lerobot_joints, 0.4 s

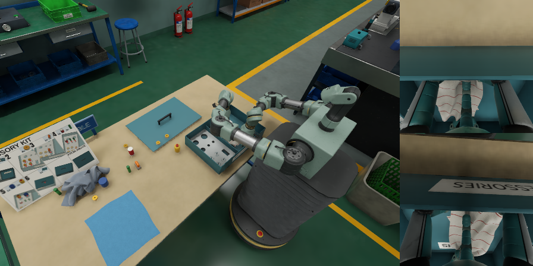R joints 69 6 -82 115 -159 132 173, 357 43 19, 6 0 -100, 45 89 3, 44, tips 0 -28 146, 31 19 146, -23 14 147. L joints 85 13 -95 76 -122 100 -28, 546 40 20, -4 0 -100, 50 -86 -2, 17, tips 0 14 147, 16 -9 146, -15 -8 147. Torso joints 306. Base. Camera -1 855 1062, 43 -47 -77, -69 -72 5
{"right_j1.pos": 68.5, "right_j2.pos": 6.4, "right_j3.pos": -81.9, "right_j4.pos": 115.2, "right_j5.pos": -159.2, "right_j6.pos": 131.7, "right_j7.pos": 172.8, "right_grip.pos": 31, "right_thumb_x.pos": 0.0, "right_thumb_y.pos": -27.5, "right_thumb_z.pos": 146.0, "right_index_x.pos": 30.6, "right_index_y.pos": 18.6, "right_index_z.pos": 146.0, "right_middle_x.pos": -23.1, "right_middle_y.pos": 13.6, "right_middle_z.pos": 146.6, "left_j1.pos": 84.9, "left_j2.pos": 13.5, "left_j3.pos": -95.2, "left_j4.pos": 76.0, "left_j5.pos": -122.2, "left_j6.pos": 100.4, "left_j7.pos": -28.1, "left_grip.pos": 12, "left_thumb_x.pos": 0.0, "left_thumb_y.pos": 14.1, "left_thumb_z.pos": 146.7, "left_index_x.pos": 15.6, "left_index_y.pos": -9.4, "left_index_z.pos": 146.3, "left_middle_x.pos": -15.3, "left_middle_y.pos": -8.5, "left_middle_z.pos": 147.0, "t1.pos": 305.6, "forward.pos": 0.0, "left.pos": 0.0, "turn_left.pos": 0.0}

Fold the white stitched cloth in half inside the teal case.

{"right_j1.pos": 68.2, "right_j2.pos": 6.6, "right_j3.pos": -82.4, "right_j4.pos": 115.8, "right_j5.pos": -159.6, "right_j6.pos": 131.8, "right_j7.pos": 173.3, "right_grip.pos": 21, "right_thumb_x.pos": 0.0, "right_thumb_y.pos": -19.2, "right_thumb_z.pos": 146.5, "right_index_x.pos": 25.1, "right_index_y.pos": 14.5, "right_index_z.pos": 146.5, "right_middle_x.pos": -16.5, "right_middle_y.pos": 9.5, "right_middle_z.pos": 146.7, "left_j1.pos": 84.6, "left_j2.pos": 13.3, "left_j3.pos": -95.3, "left_j4.pos": 75.1, "left_j5.pos": -122.1, "left_j6.pos": 100.1, "left_j7.pos": -28.7, "left_grip.pos": 0, "left_thumb_x.pos": 0.0, "left_thumb_y.pos": 5.9, "left_thumb_z.pos": 146.1, "left_index_x.pos": 9.9, "left_index_y.pos": -5.8, "left_index_z.pos": 146.5, "left_middle_x.pos": -13.9, "left_middle_y.pos": -8.3, "left_middle_z.pos": 147.0, "t1.pos": 305.4, "forward.pos": 0.0, "left.pos": -0.2, "turn_left.pos": 0.0}
